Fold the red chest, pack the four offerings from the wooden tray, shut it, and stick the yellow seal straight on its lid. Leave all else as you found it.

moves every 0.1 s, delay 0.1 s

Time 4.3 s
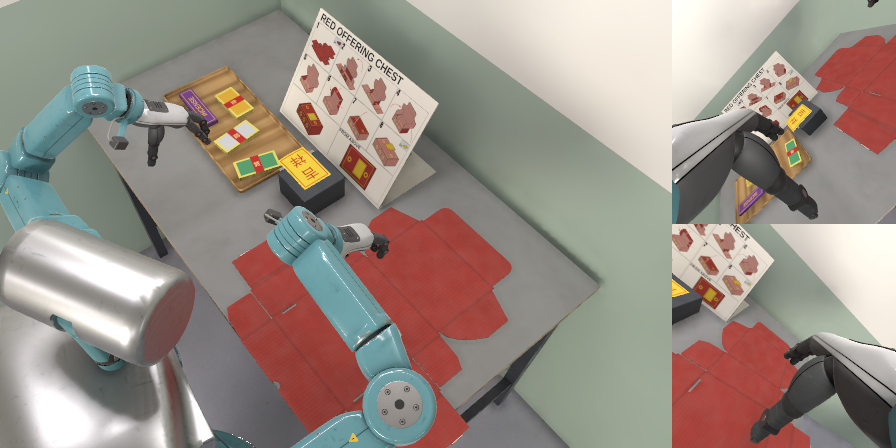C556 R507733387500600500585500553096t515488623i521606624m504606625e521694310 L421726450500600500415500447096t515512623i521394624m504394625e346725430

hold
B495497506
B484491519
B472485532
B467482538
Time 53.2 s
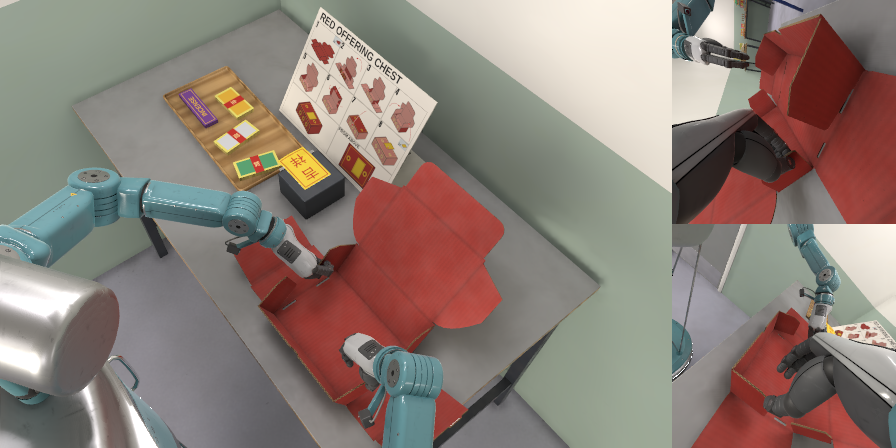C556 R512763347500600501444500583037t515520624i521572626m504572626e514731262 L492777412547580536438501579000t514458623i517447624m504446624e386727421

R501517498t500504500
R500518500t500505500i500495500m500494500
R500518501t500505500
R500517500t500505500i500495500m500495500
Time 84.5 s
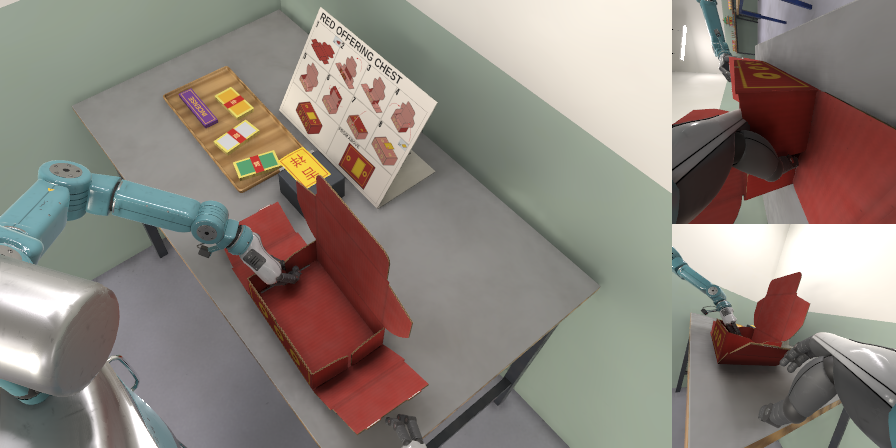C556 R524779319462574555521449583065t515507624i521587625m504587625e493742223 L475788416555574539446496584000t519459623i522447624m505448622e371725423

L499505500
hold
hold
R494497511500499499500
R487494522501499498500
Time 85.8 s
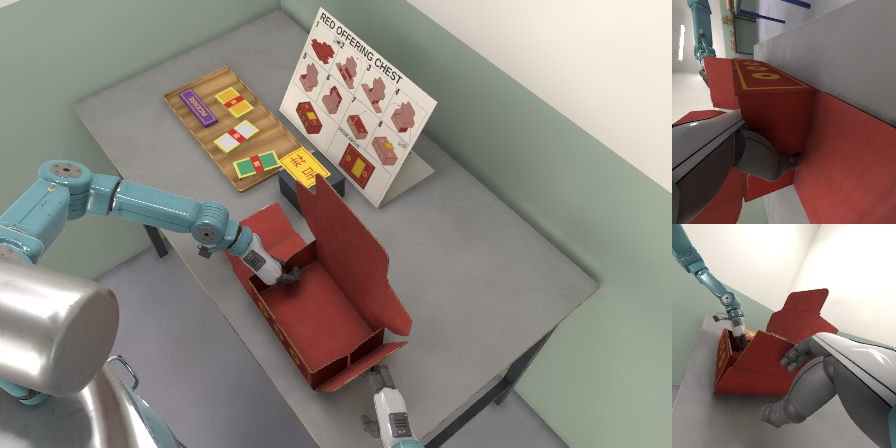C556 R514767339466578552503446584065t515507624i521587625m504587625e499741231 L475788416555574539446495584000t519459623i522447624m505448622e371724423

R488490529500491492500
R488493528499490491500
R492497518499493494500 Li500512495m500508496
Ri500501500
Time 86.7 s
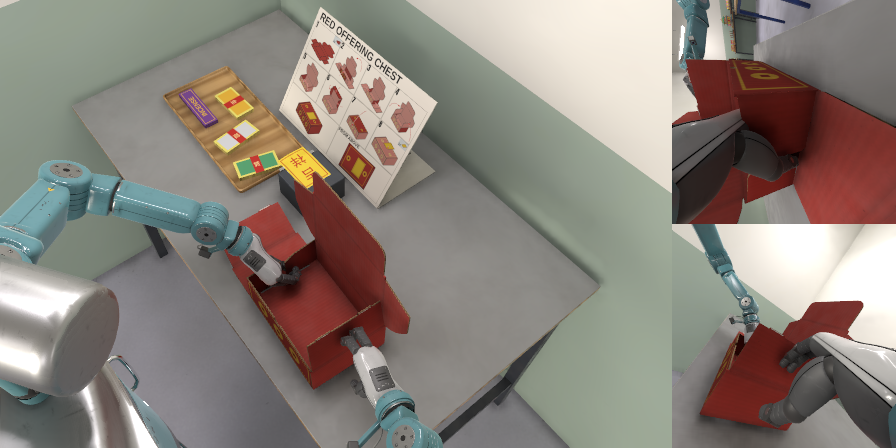C556 R508763352469583546483447583063t515507624i521585625m504586625e505740244 L475788416555574539446495584000t519459623i522447625m506448622e371724423

R492508524500488491500t500501500m500499500
R492512527499486488500
R495514522497486488500t500502500i500500501m500498500
R497515516494489487500t500505500i500497500m500499500 Li497516492m499508496
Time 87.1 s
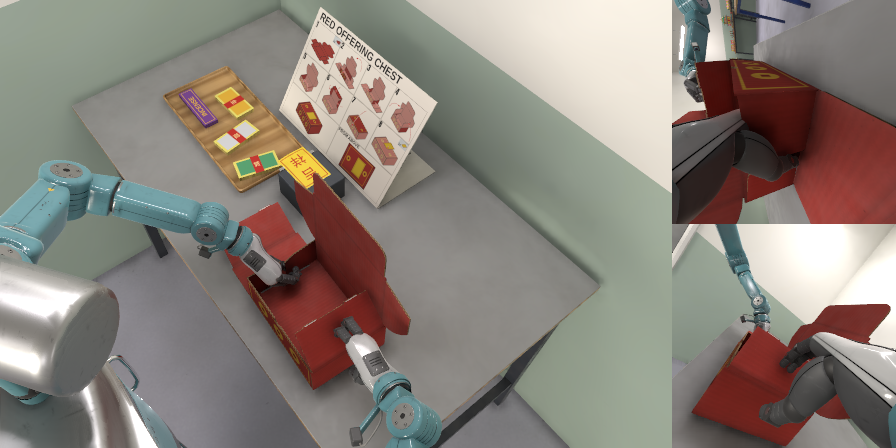C556 R505766359472586542467450580062t515508624i521585625m504586625e506741254 L475788416555574539446495584000t520459623i523447625m506448622e371724423

R498514513493492485500t500509500i500494500m500498500
R499514509494497483500t501516499i500489499m500496500 Li495517492
R500513505496501482500t501517498i500488498m500494499 Li492517490m500507496
R501513502498504481500t501517497i499486498m500492499 Lt503472486i494516491
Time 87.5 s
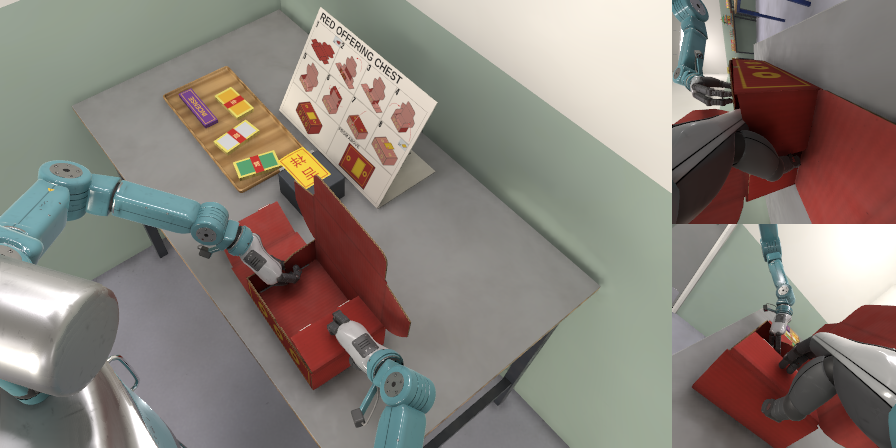C556 R505772364486594532448465578050t516517624i521580625m504583625e509739263 L475788416555573540446496584000t521460623i526448624m505449622e371725423

R501512502500505482500t499494501i500501501m500499501 Lt504473487i500511495
R500512503502504483500i500502501m500498501
R499513503503503484500t499492502i500503501 Li499513494
R500513502504503486500t500501500i500497500m500499500
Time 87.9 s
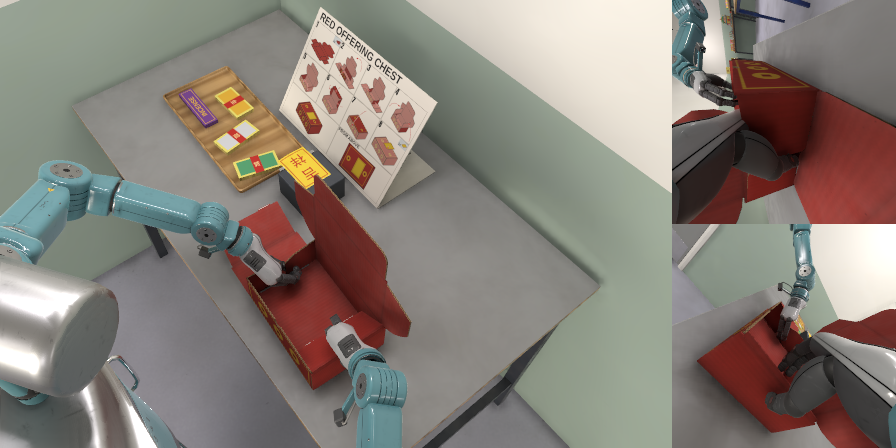C556 R506776365513594533445479581041t515521624i521576625m504578625e508739261 L475788416555574539446495584000t520458623i520446624m505447623e371725423

R500512501505503488500t500508499i500494499m500499499
R501512501505503488500m500499500
R501512501506502488500t500506499i500495499
R501510500506502489500i500496500m500498500
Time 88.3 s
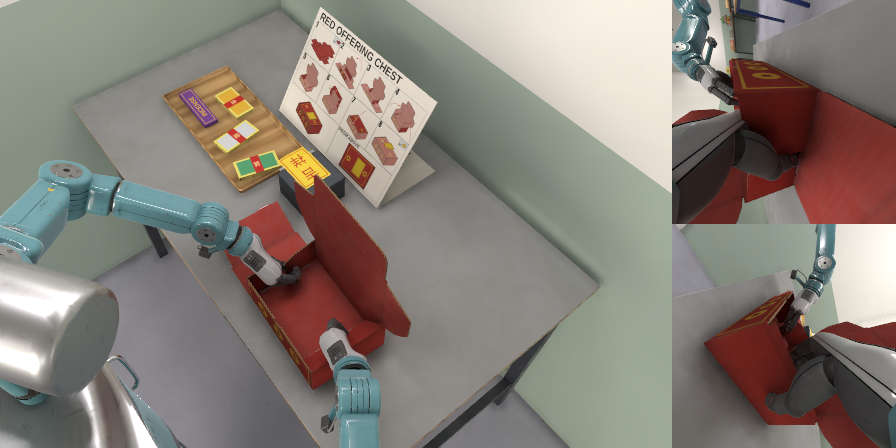C556 R507781366531587538445484582036t515524624i521573625m504576625e505743258 L475788416554574539446495584000t520458623i520446624m505447623e371725423

R502509499506502490500t501505500i500496500
R502508499506502492500t501506500i500496500m500498500
R503506499505501494500t501507499i500495500m500497500
R503503499503501496500t501508498i500493499m500496499
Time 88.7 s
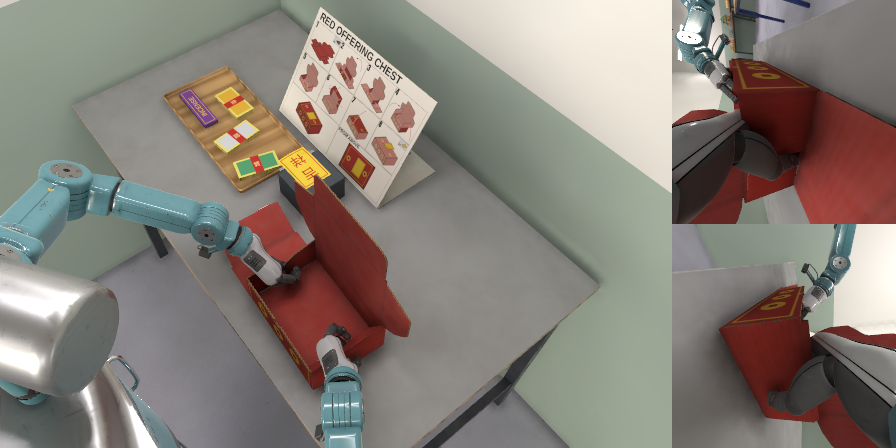C556 R508784366544578545445484582030t515527624i521570625m504574625e500748254 L475788416554574539446495584000t520458623i520446624m505447623e371725423

R504502498t501508498i500492498m500496499 Lt503475487m500509495
R505502498501501499500t501508498i500490498m500496499
R506501498501500499500t501508498i499490498
R505501498501500499500t501508498i499488498m500498500 Lt503475487i500513494m501510494
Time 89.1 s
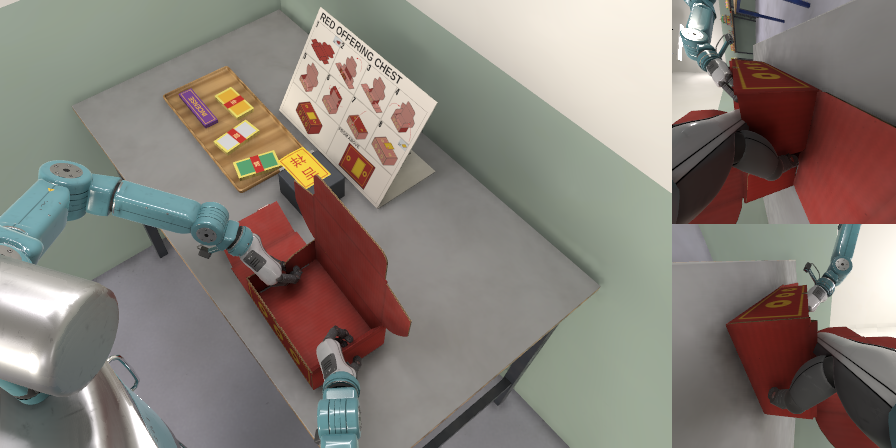C556 R508784365548574547445483582023t516531623i522570625m504570624e499749253 L475789416554574539446495584000t519458623i520446624m504447623e371725423

R505501498t501508498i499486497m500497500
Rt501509497i499485496m500496499 L499504500
R504502499500501500500t501510497i499484496m500495499 Lt503475487i499514494m503511494
R503503499501501499500t501511497i499483496m500495499
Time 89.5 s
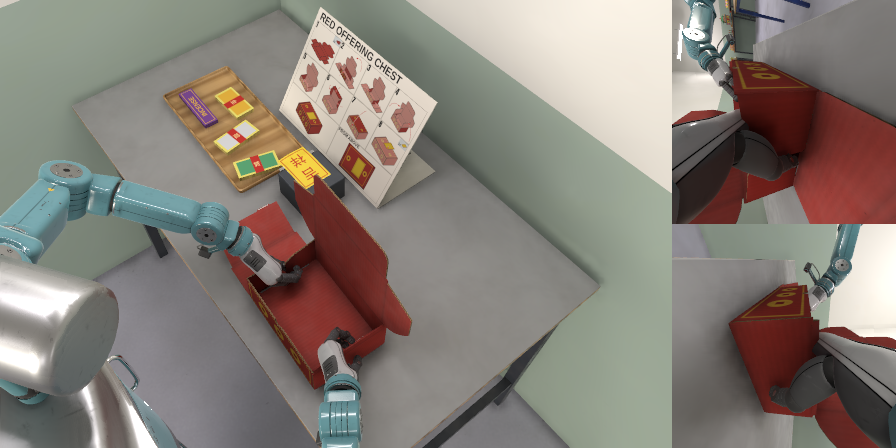C556 R509784365548573548444483581020t515534622i522569625m504569624e499748252 L475789416554574540446495584000t519458623i520446624m502448622e371725423

R502505498501501498500t502512497m500495499 Lt502475487m501510495
R502506498501501497500t502513496i499484495 Li501512495m498505498
R502508498502501496500t503515495i499482494m500494498
R502510497502501496500t503517494m500493498 Li501512495m500509495
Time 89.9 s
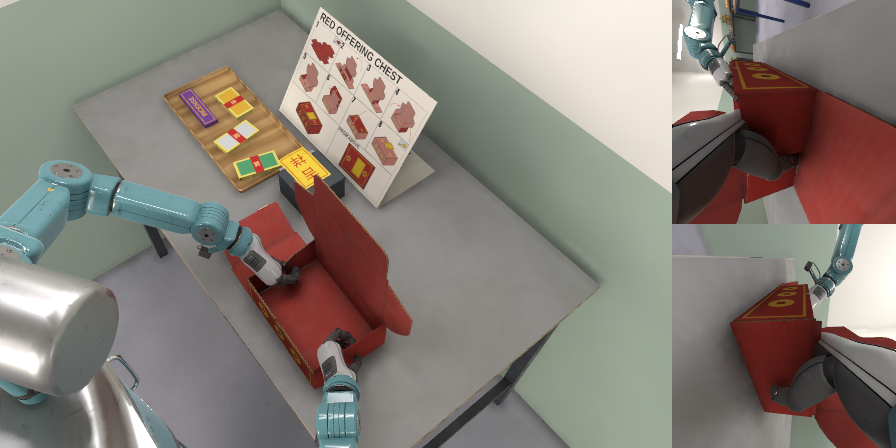C556 R509784365550572549445483582017t515534623i522567625m504567624e498749252 L475789416554574540446495584000t519458623i519446624m505447623e371725423

R501512497502501495500t503518494i498482494 Li500514494
R501515497503500494500t503520492
R501516496503500494500t503521492
R501517496t503523491i499484494m501495498 Lm501510495
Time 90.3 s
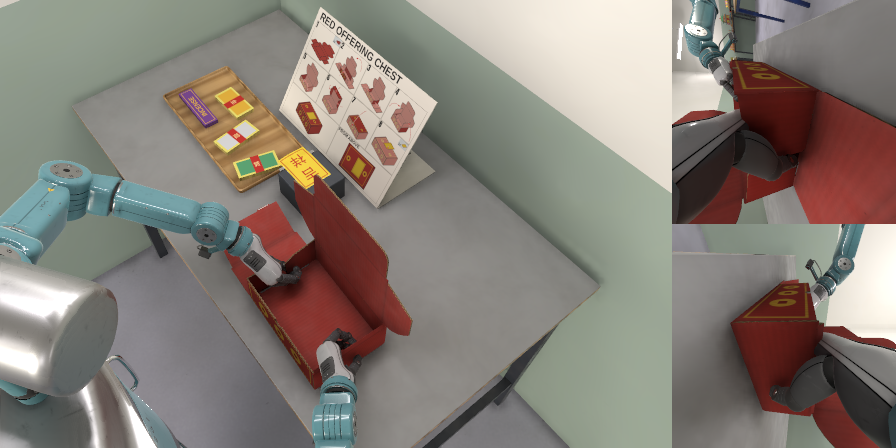C556 R509784365552570549446482582014t515534623i521563625m504564624e496751251 L475789416554574540446495584000t519458623i520446625m504447623e371725423

hold
Rt503525490i499483494m500494498
R501516497504499494500
hold
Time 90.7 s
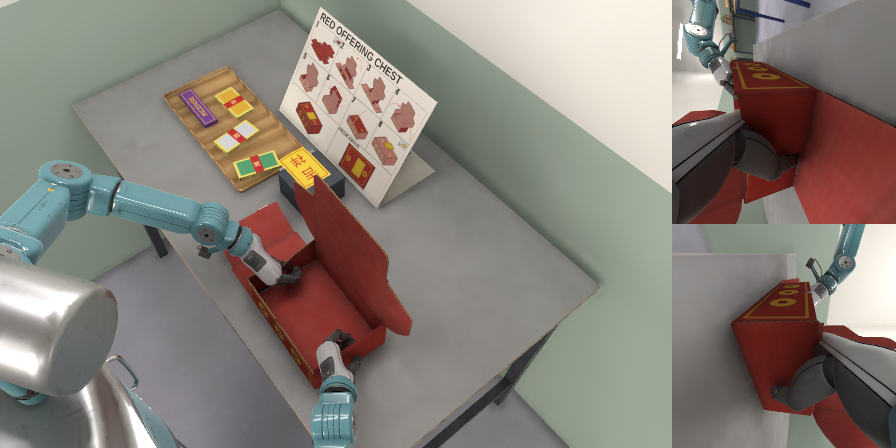C556 R509784365552570548447483583011t515535623i521561624m505563624e495751252 L475789416554574540446495584000t519458623i520446625m504447623e371725423

hold
R501516497
hold
R502513497502497497500
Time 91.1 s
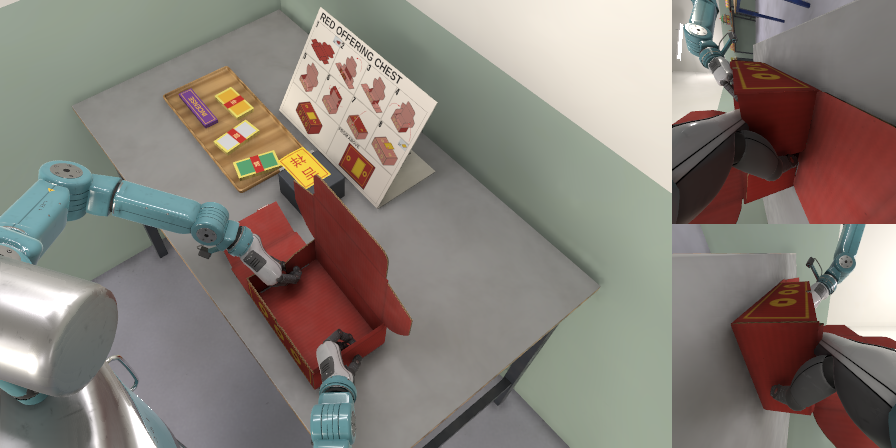C556 R509784365553570548447483583010t514536623i521560624m504562624e495751252 L475789416554574540446495584000t519458623i520446625m504447623e371725423

R503508498500497500500
R504503498503497502500
R504500498507497504500
R504498498511498506500
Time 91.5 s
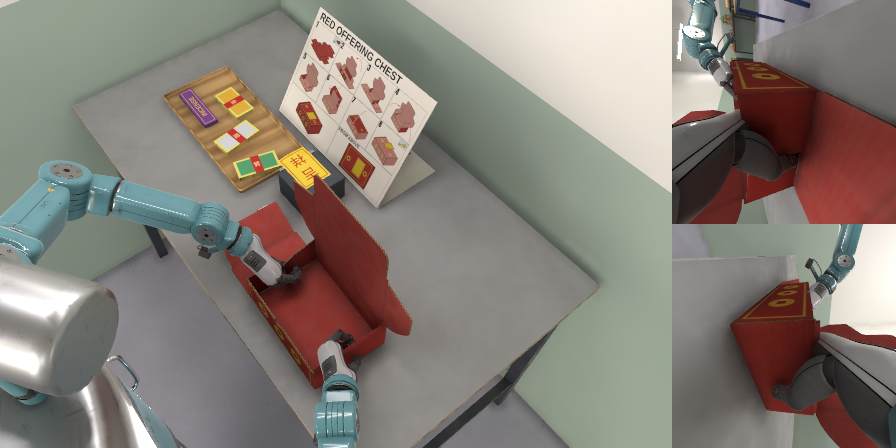C556 R509785364549573547447483583009t514537623i520561625m504563624e498749252 L475789416554574539446495584000t519458623i520446625m504447623e371725423

R504496498514499507500 Lt501475488
R503496498512499506500
R503497498t504522490m501492496
R502499500500499497500
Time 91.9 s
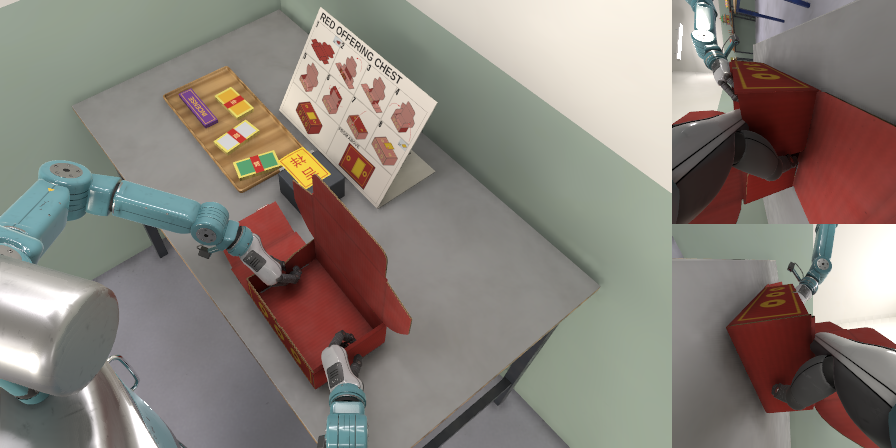C556 R509784364541571556449467579010t513538622i521561625m504564625e499747248 L475788416554574540446495584000t519458623i520446625m504447623e371725423

R501501501493499492500
R500502502491499491500t504520491
R500504502492500492500t503513495i500488495m499494497
R499506502496501493500t502514495i500487495
